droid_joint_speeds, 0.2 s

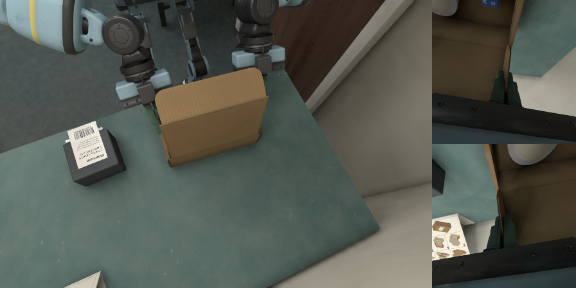R joints 154 31 -114 107 -110 62 79, 626 -121 174, 68 5 -73, -8 100 -1, 2. L joints 152 33 -111 106 -109 63 75, 627 129 174, 67 -5 -74, 9 100 1, 2. Torso joints 310. Base. Camera 883 -95 738, -30 14 -94, 31 95 5

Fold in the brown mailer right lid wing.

[-0.17, -0.12, 0.09, 0.41, -0.85, 0.59, 1.27, 1.00, -0.08, -0.14, -0.03, 0.41, -0.81, 0.48, 1.35, 1.00, 0.001, 0.000, 0.000, 0.00]
